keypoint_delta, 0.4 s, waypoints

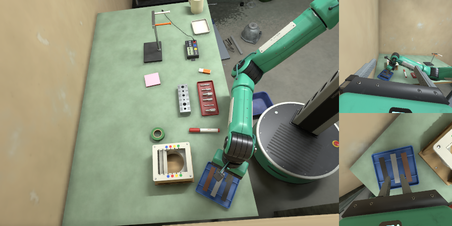R 127 810 157, -13 96 -23, -86 0 51, 28. L 476 485 158, -99 7 12, 13 6 99, 110. Camera 865, -8 88 47, 100 9 0

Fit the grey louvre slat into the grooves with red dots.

R494533492 L500500500500500500500500500
